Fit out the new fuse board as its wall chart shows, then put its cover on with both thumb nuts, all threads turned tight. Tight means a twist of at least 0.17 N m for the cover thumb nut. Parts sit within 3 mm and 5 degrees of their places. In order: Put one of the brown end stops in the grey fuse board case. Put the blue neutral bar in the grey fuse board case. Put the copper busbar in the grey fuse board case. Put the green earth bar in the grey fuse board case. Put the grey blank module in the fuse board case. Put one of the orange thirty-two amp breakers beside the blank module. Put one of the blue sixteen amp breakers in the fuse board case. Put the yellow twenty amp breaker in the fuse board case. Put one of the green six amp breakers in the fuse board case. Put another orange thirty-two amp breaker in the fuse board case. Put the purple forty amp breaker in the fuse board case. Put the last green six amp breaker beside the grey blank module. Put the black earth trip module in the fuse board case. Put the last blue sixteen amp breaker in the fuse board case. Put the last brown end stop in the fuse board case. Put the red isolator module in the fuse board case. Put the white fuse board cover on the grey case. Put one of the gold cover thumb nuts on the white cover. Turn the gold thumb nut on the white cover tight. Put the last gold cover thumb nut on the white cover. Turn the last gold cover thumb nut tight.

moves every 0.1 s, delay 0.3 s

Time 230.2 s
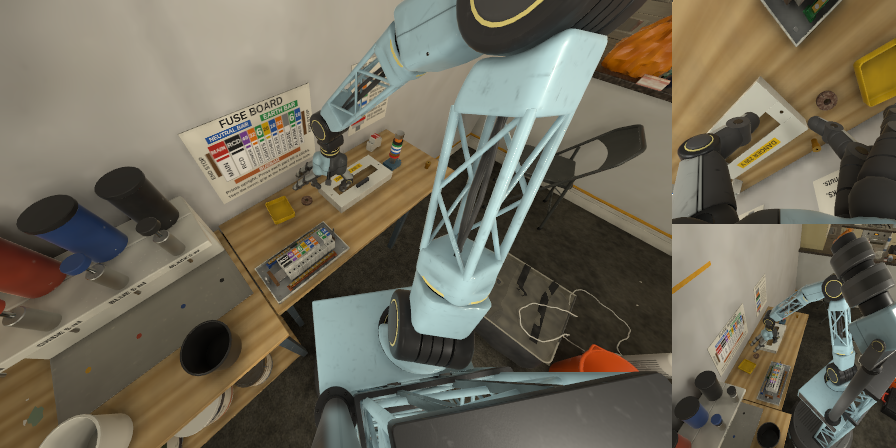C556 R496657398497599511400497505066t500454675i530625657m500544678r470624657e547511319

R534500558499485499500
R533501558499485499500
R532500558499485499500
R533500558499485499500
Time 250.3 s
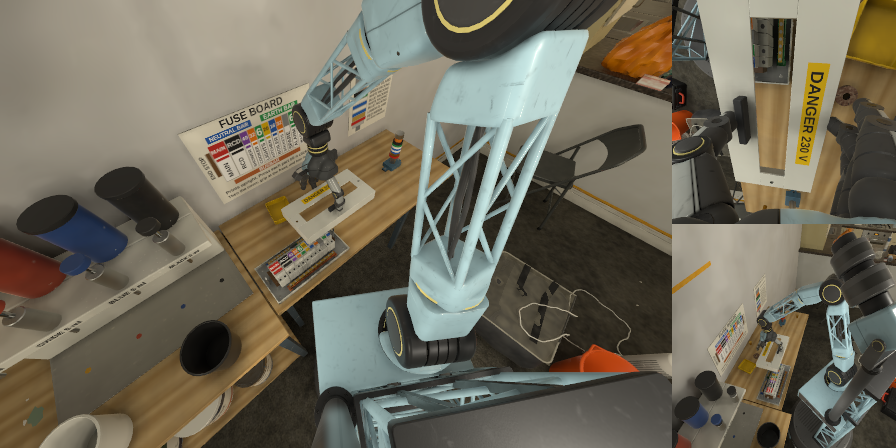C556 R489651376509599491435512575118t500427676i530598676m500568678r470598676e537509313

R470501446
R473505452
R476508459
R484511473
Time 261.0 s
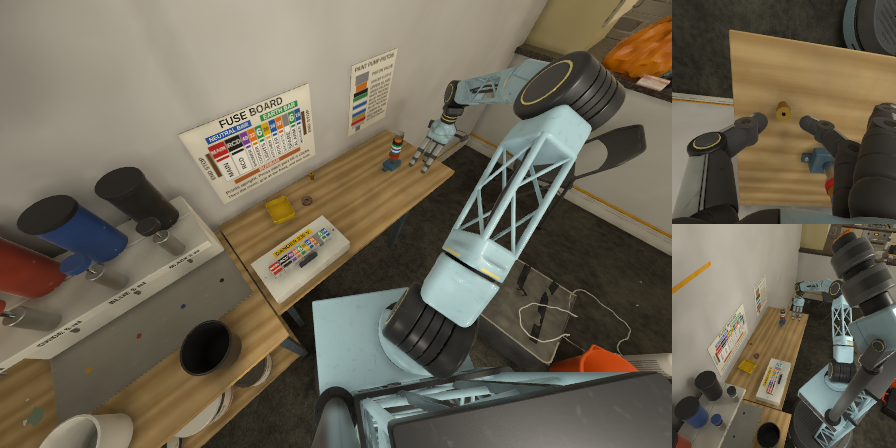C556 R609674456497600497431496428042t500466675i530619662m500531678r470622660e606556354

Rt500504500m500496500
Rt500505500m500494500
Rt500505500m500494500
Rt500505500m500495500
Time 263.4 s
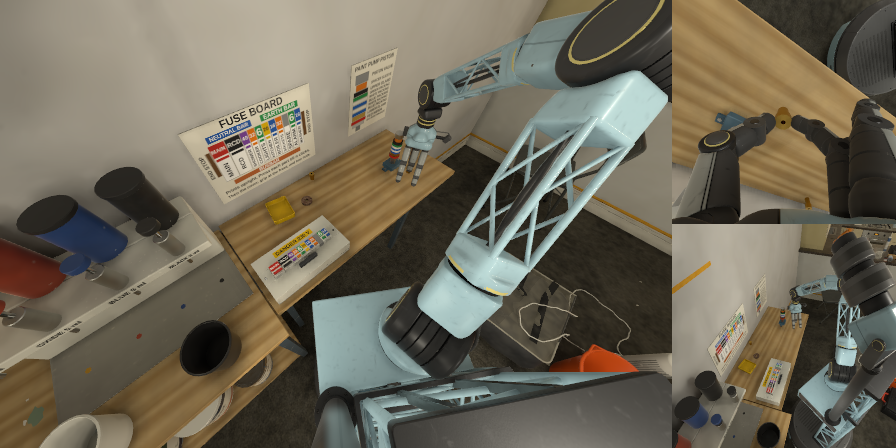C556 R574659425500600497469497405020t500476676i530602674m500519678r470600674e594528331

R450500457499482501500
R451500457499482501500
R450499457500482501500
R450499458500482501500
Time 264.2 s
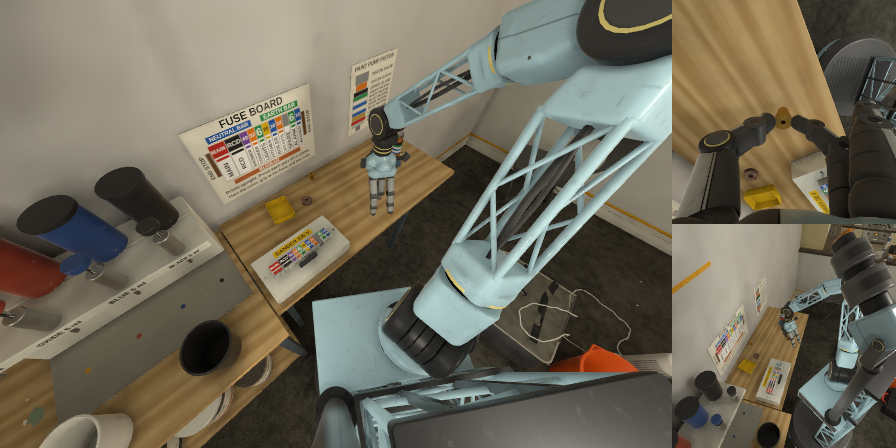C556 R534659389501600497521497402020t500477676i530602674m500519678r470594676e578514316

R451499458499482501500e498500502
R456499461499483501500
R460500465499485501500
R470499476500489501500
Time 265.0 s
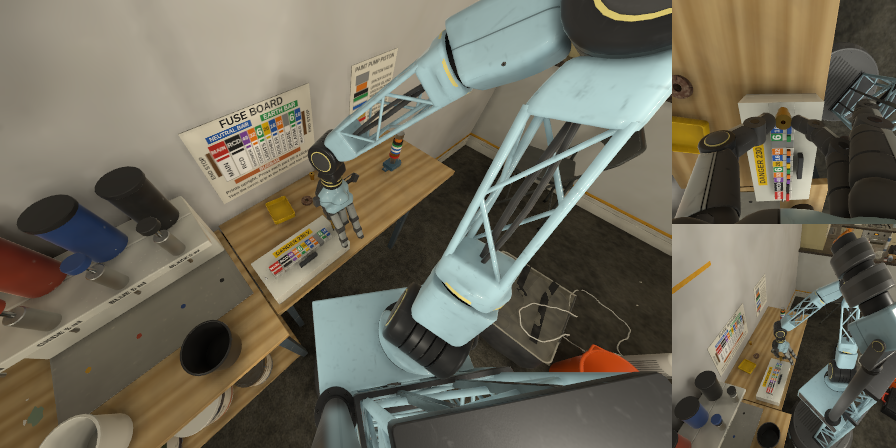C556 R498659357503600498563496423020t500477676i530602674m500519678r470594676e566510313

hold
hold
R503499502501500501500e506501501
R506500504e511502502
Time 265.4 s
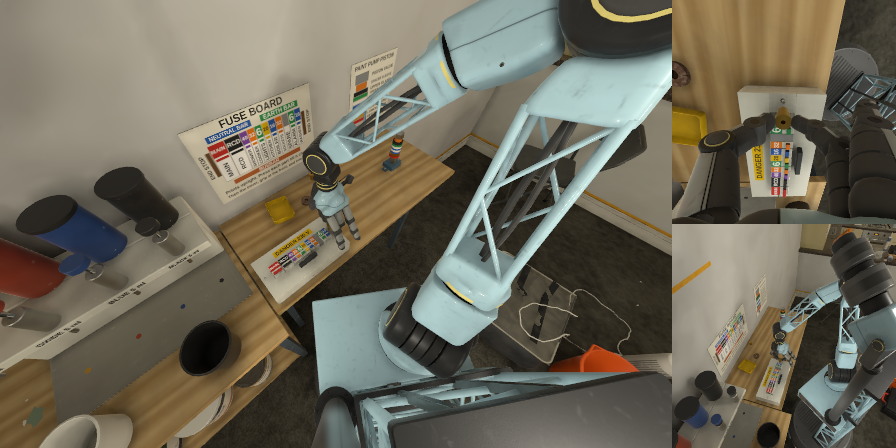C557 R495659355503600498565496425020t500477676i530602674m500519678r470594676e567511315

R507503504501500501500e512505505
R505506504501500501500e510506508
R502506502e506504507
R501504501
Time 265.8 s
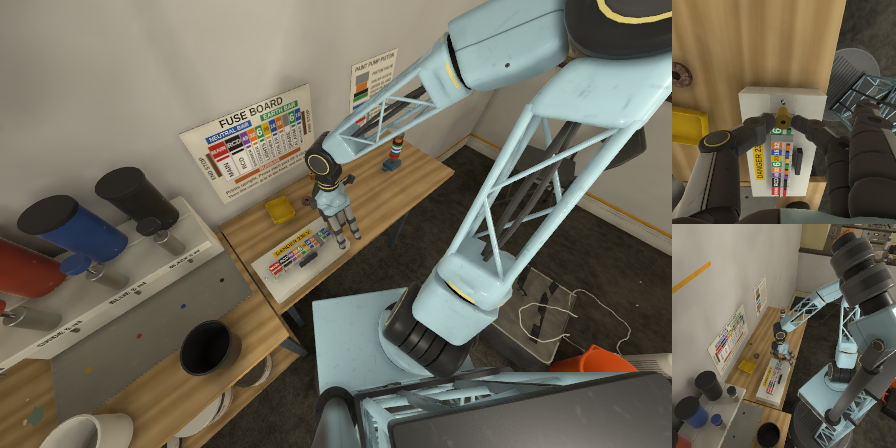C556 R496659356502600498565497424020t500477676i530602674m500519678r470594676e570512316

R500503500
R500504500
R501504500
R500504500
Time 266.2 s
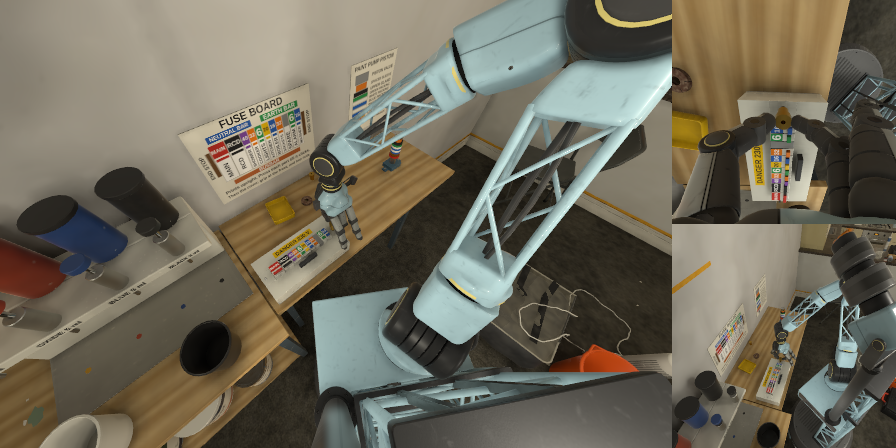C556 R497661357501600499565499424020t500477676i530602674m500519678r470594676e572513319

hold
hold
R501503499
hold
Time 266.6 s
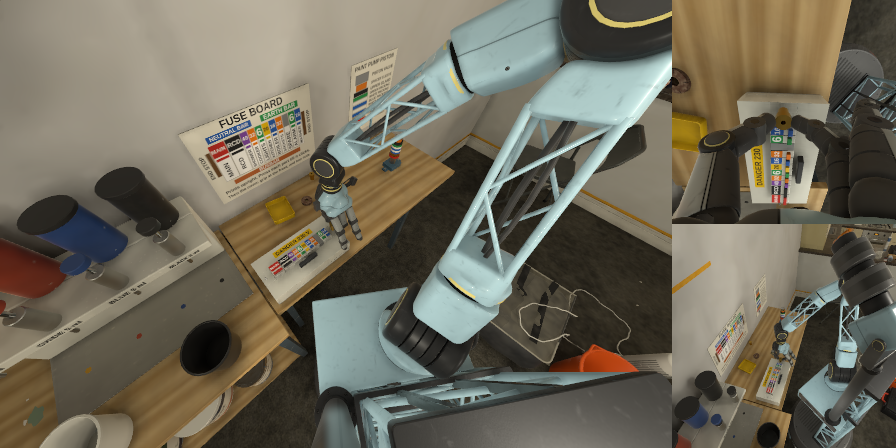C556 R497662357501600499565499424019t500477675i530602674m500519678r470594676e572514320

hold
hold
R501502500
R501501501
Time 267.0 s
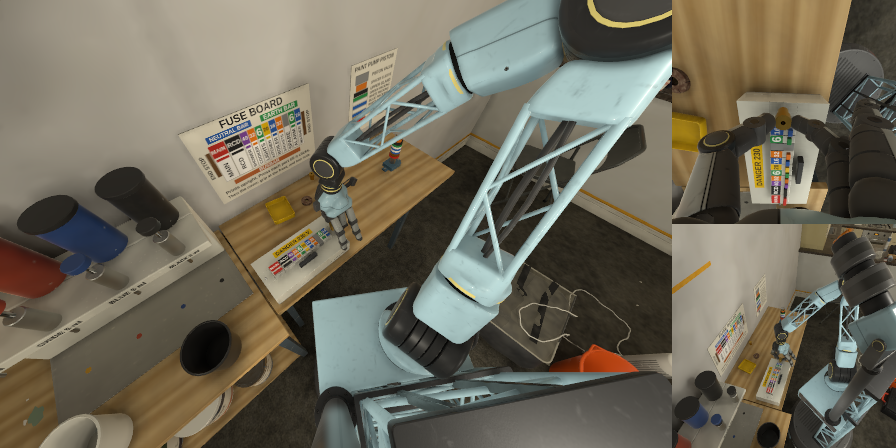C556 R497662357501600499565499424019t500476675i530602674m500519678r470594676e572514320

hold
R500501500
R499501500
R499502499
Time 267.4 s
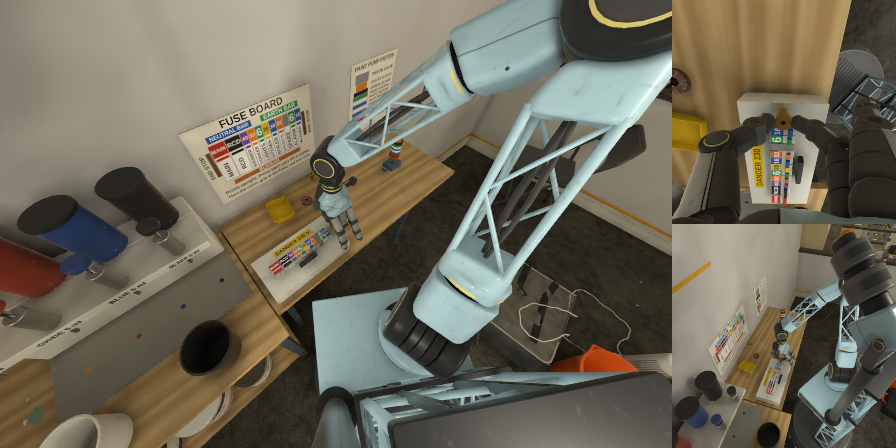C556 R497662357501600499565499424019t500476675i530602674m500519678r470594676e572514320

hold
R500501498
R501501499
hold
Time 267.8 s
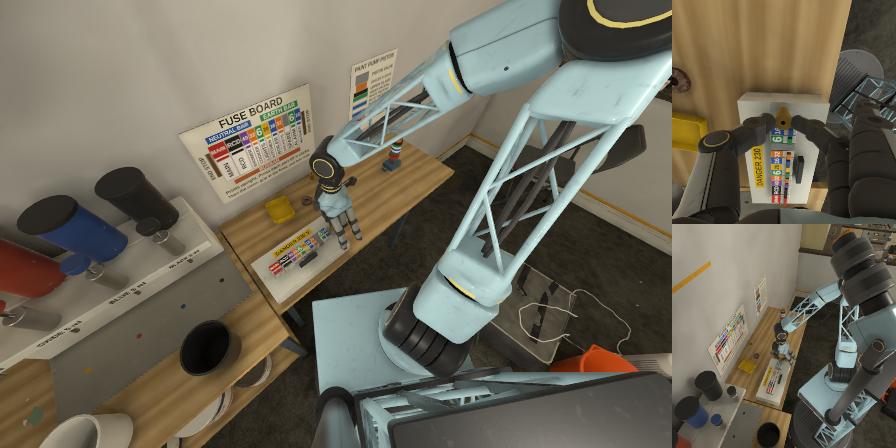C556 R497662357501600499565499424019t500476675i530602674m500519678r470594676e572514320

R502501500
hold
R501502500
R500502501
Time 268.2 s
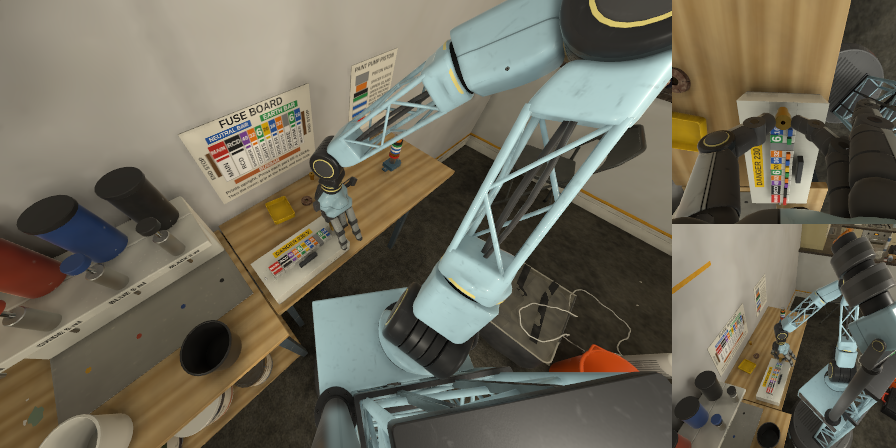C556 R497662357501600499565499424019t500476675i530602674m500519678r470594676e572514319

R500502500
R500503499
R500503499
hold
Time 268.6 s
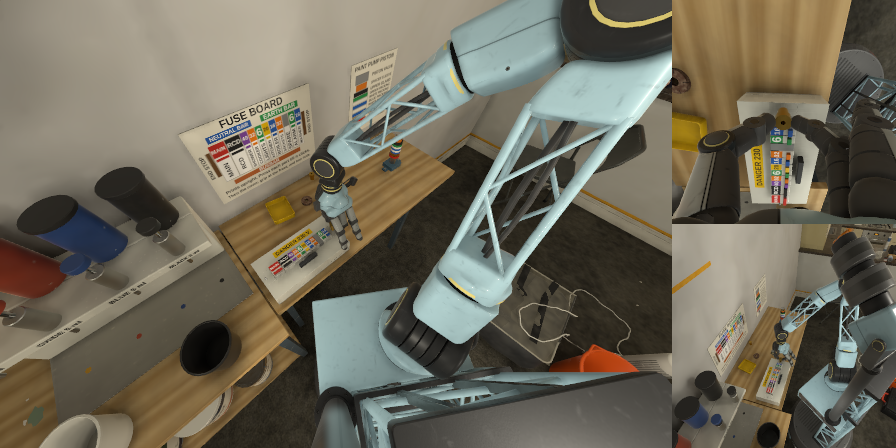C556 R497662357501600499565499424019t500476675i530602674m500519678r470594676e572514320

hold
R501502501
R502501501
R501501501
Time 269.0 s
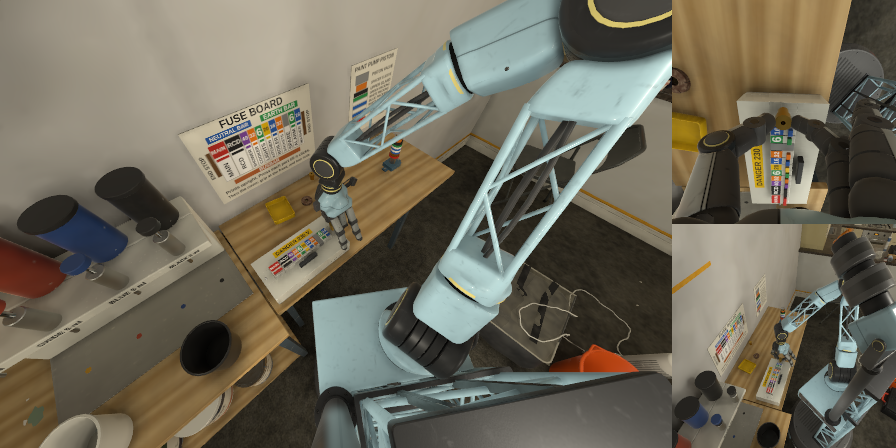C556 R497662357501600499565499424019t500476675i530602674m500519678r470594676e572514320

R499501501
R497501500
R498502499
R499501498
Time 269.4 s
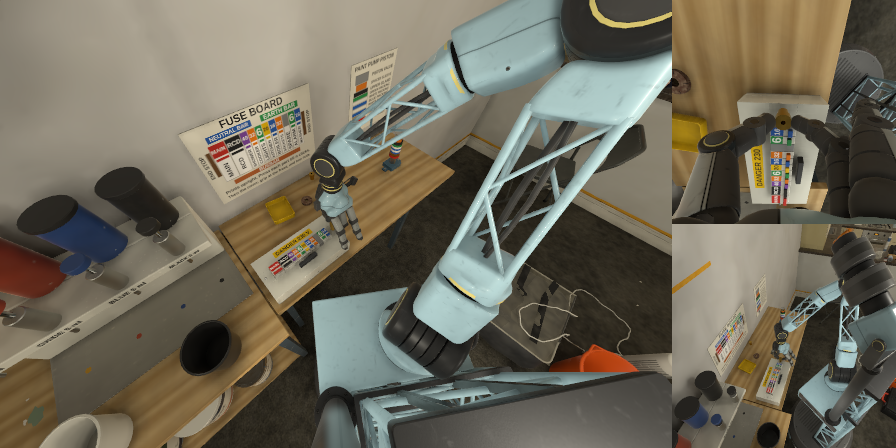C556 R498662358501600499565499424019t500476675i530602674m500519678r470594676e572514320

R500501497
R501501497
R502501498
R503502500
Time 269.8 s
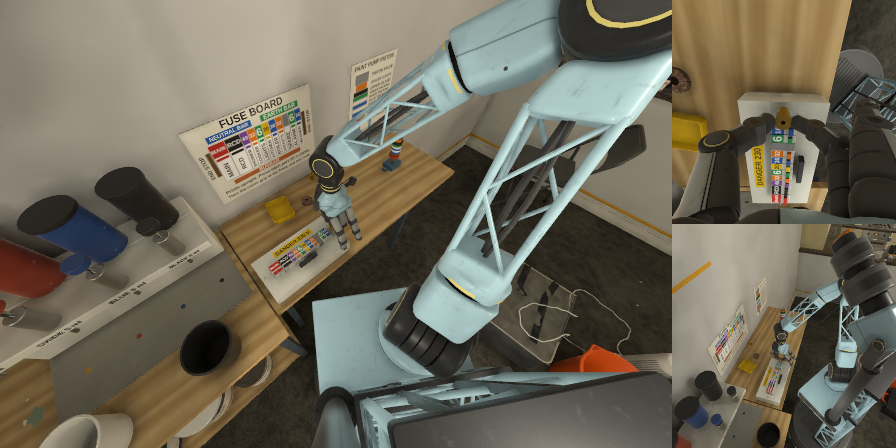C556 R497662357501600499565499424019t500476675i530602674m500519678r470594676e572514320

R503502501
R502501502
R501501502
R500503500
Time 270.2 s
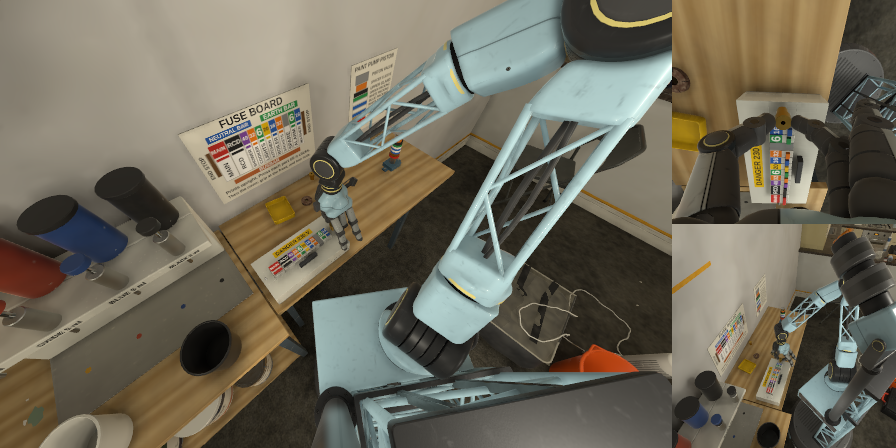C556 R497662357501600499566499424019t500477675i530602674m500519678r470594676e572514319

R499503499
R499503499
hold
hold
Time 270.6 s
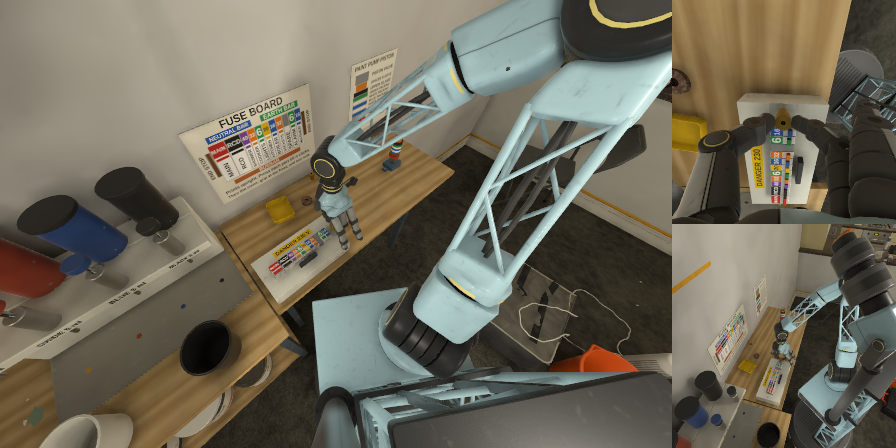C556 R498662357501600499566499424019t500477675i530602674m500519678r470594676e572514320

R501502500
R501501500
R500501500
hold
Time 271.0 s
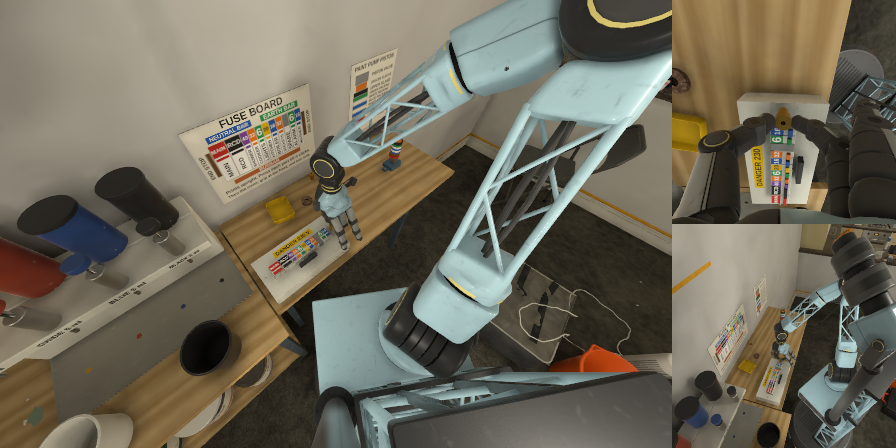C556 R497662357501600499565499424019t500477675i530602674m500519678r470594676e572514320

R499501500
hold
R500501499
hold
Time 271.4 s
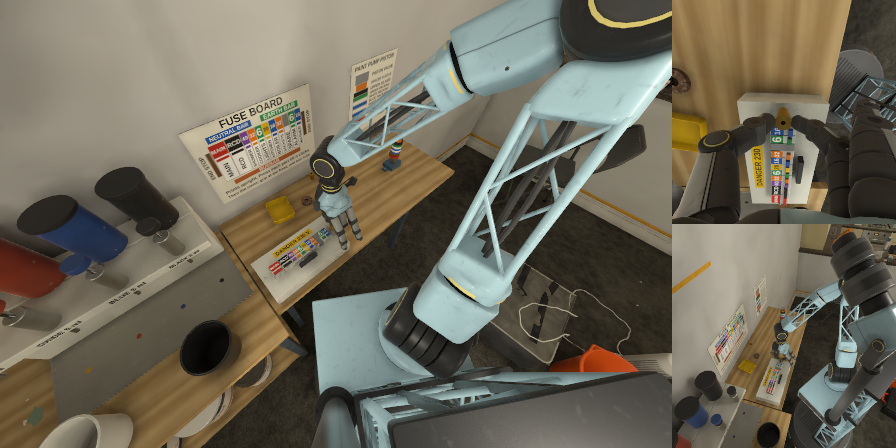C556 R497662357501600499565499424019t500477675i530602674m500519678r470594676e572514320

hold
R501501499
hold
R501501500
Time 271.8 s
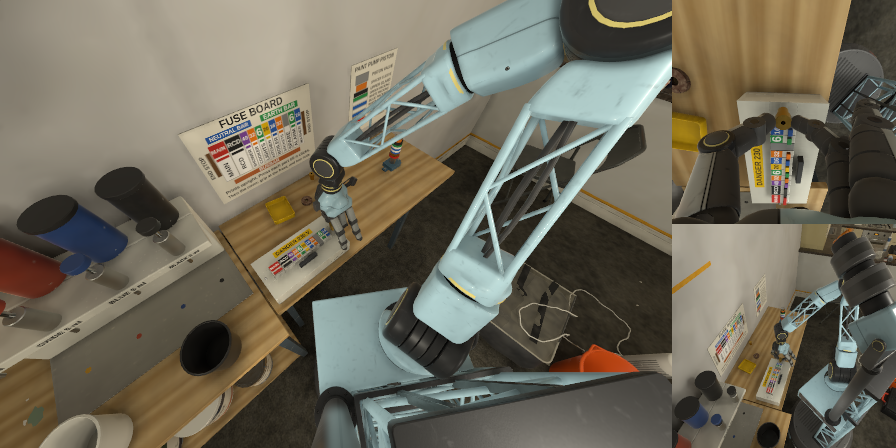C556 R497662357501600499565499424019t500477675i530602674m500519678r470594676e572514320

hold
hold
R500502500
R500503500
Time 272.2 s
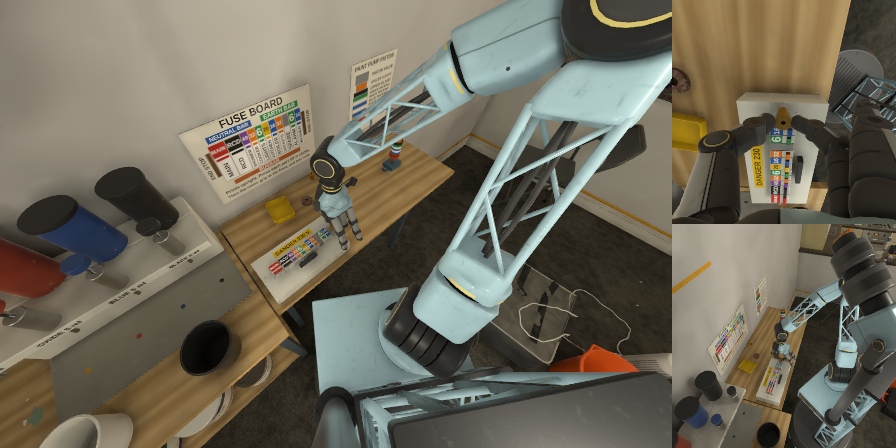C556 R497662357501600499566499424019t500477675i530602674m500519678r470594676e572514319

R500503500
hold
hold
R501502500
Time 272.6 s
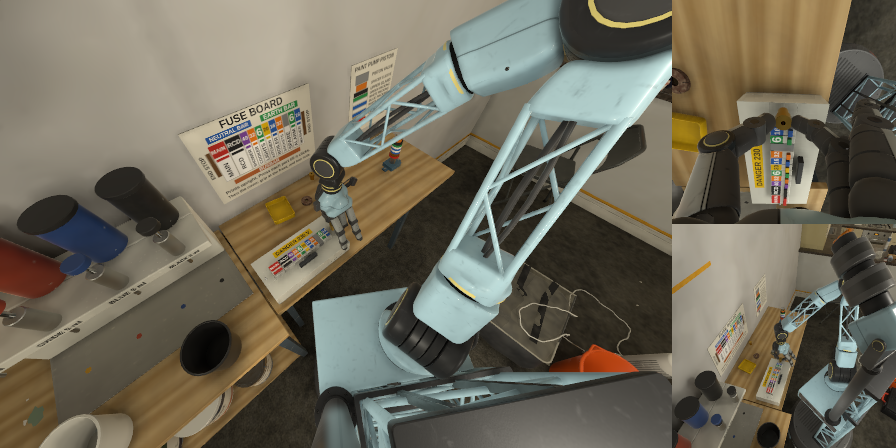C556 R497662357501600499565499424019t500477675i530602674m500519678r470594676e572514320

R501501500
R500501501
hold
R499501500
R498501499
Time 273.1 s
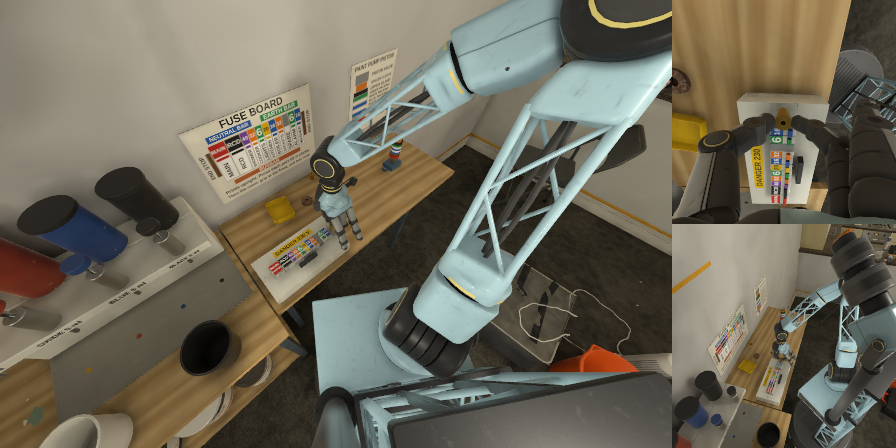C556 R498662357501600499565499424019t500477675i530602674m500519678r470594676e572514320

R499501498
R500501498
R501501498
R502501499
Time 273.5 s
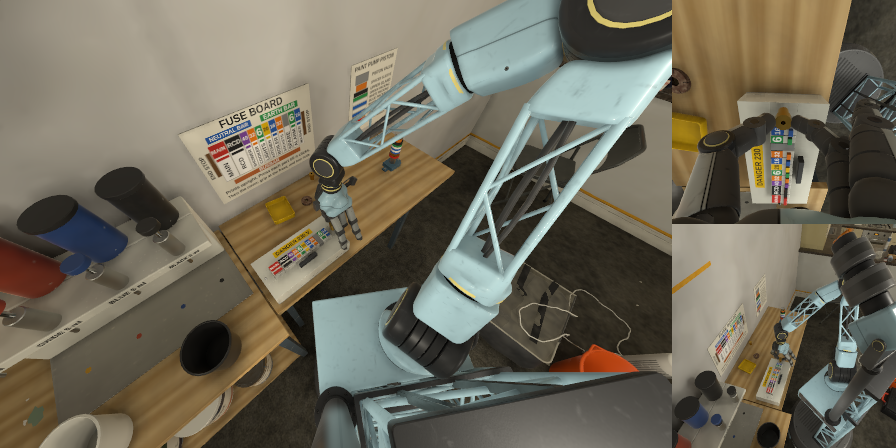C556 R497662357501600499565499424019t500477675i530602674m500519678r470594676e572514320

R502501500
R502501500
R501501501
R501502501
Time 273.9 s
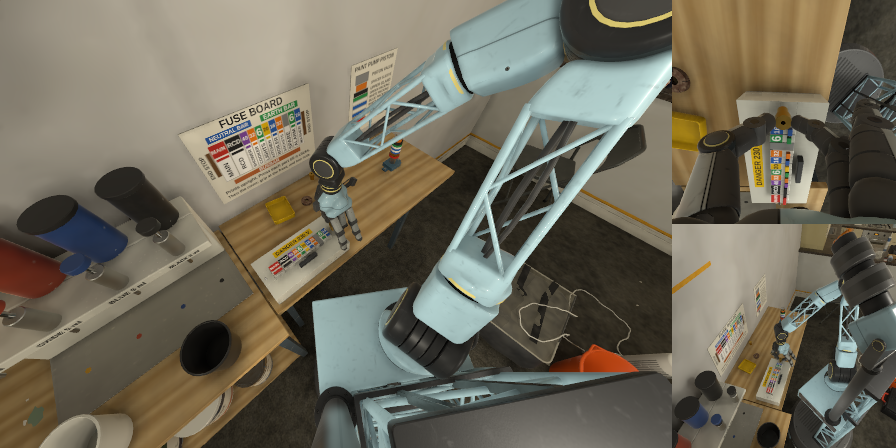C556 R497662357501600499565499424019t500477675i530602674m500519678r470594676e572514319

R500502501
R499503500
R499503499
hold
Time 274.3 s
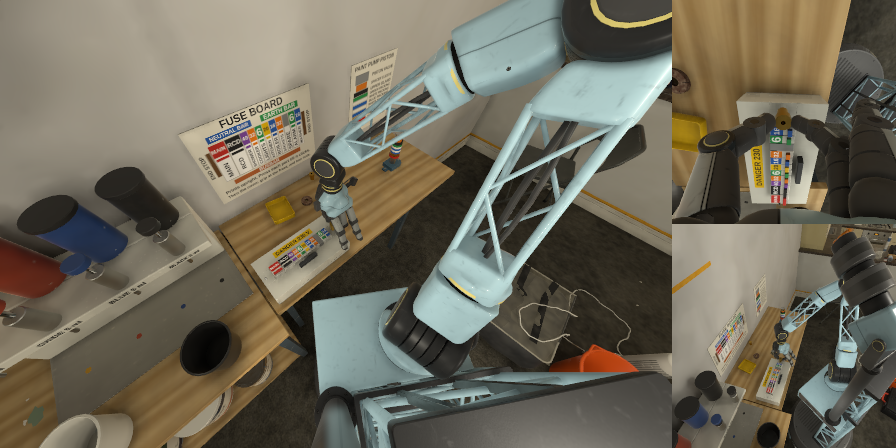C556 R498662357501600499566499424019t500477675i530602674m500519678r470594676e572514320

hold
hold
R500500500
R501498500
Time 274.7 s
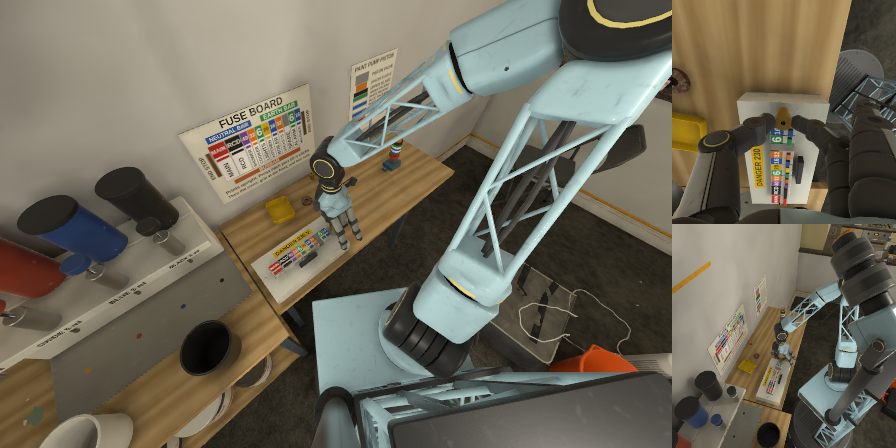C556 R497662357501600499565499424019t500477675i530602674m500519678r470594676e572514320

R501497499
R501497499
hold
R500499500
hold
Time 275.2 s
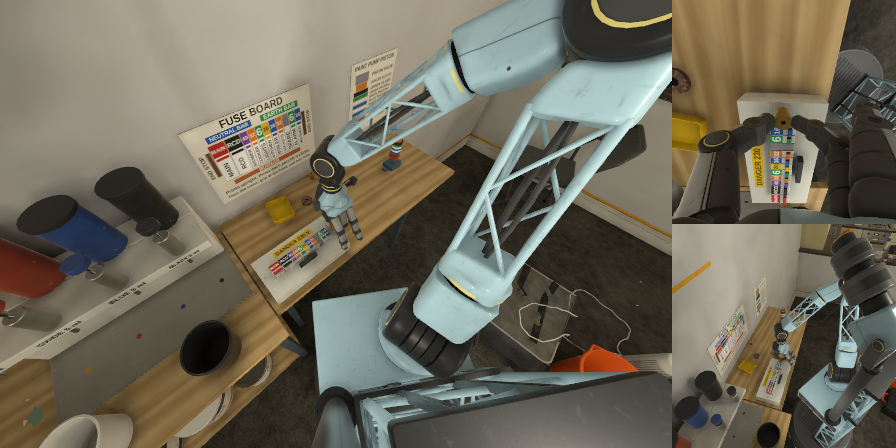C556 R498662357501600499565499424020t500477675i530602674m500519678r470594676e572514319

hold
hold
R501500501499500500500
R501501501498500499500
R500501501498500499500
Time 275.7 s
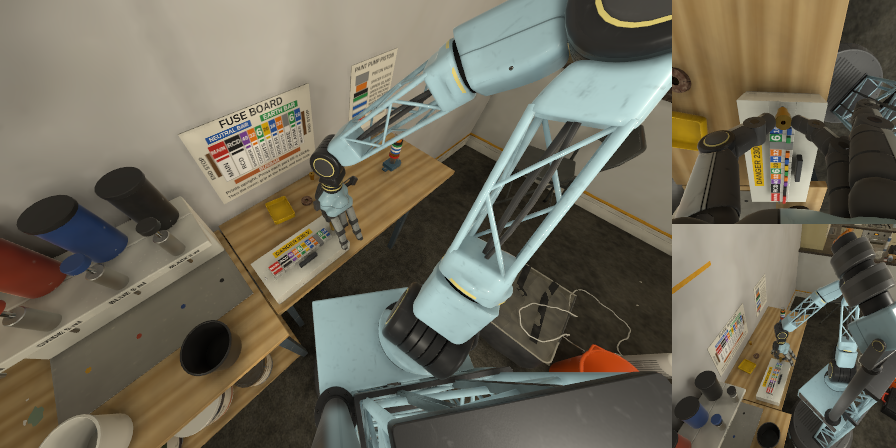C556 R498661357501600499565499424020t500477675i530602674m500519678r470594676e572513319

R499502500
R500502500
R501502500
R500503500
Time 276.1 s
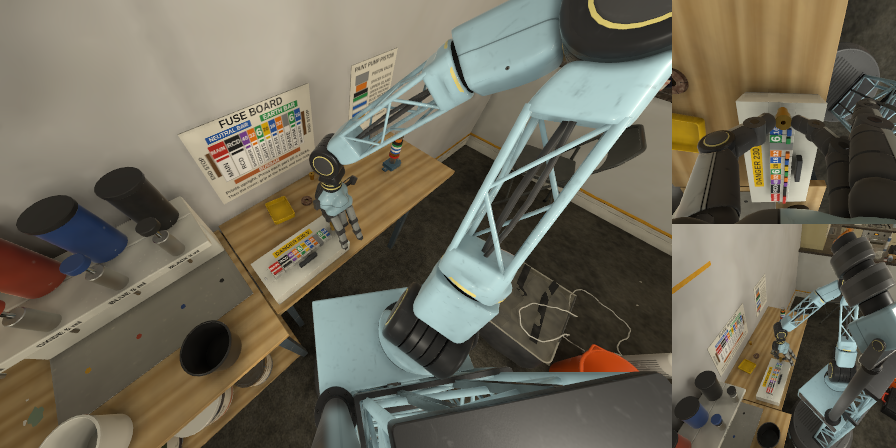C557 R498662357502600497565496424020t500477675i530602674m500519678r470594676e573514320

R500503499
R500502500
hold
R500500500
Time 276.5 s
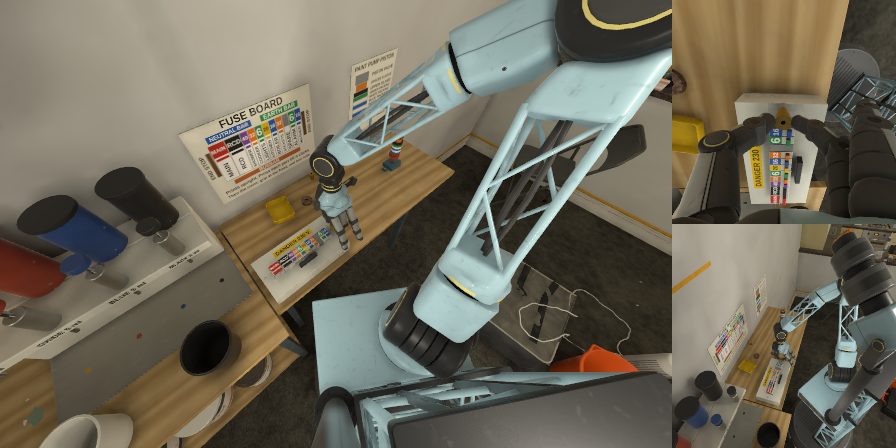C556 R498663357502600497565496424020t500477675i530602674m500519678r470594676e573515322

hold
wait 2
R500501500500506500500
R500502500500514500500
R500502500500528500500
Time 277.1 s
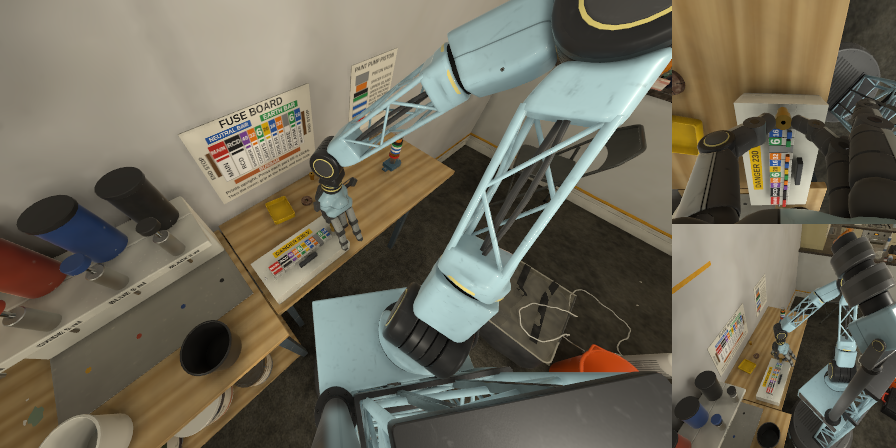C556 R498663357502600497565496424020t500477675i530602674m500520678r470594676e572515322

R500502500500541500500
R500501500500549500500
R500501500500551500500
R500501500500552500500
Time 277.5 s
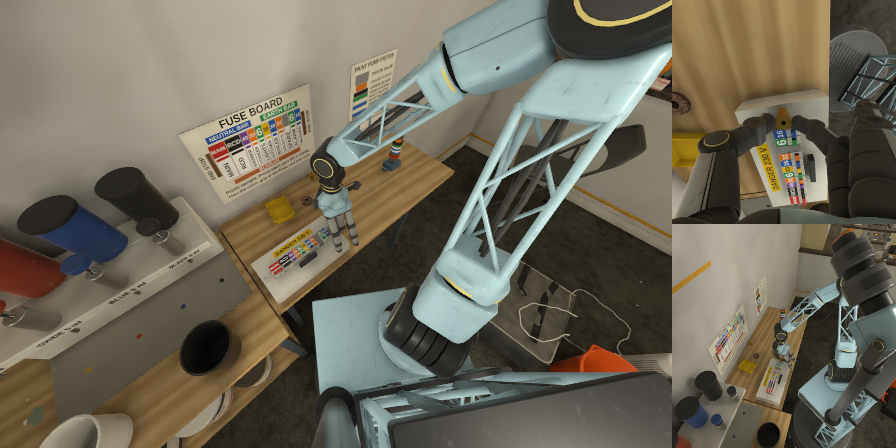C556 R498664357501600497542496409020t500477675i530602674m500520678r470594676e569514320

R500501500501551500500
R500501500501550499500
R500500500501549499500
R500500500500548499500
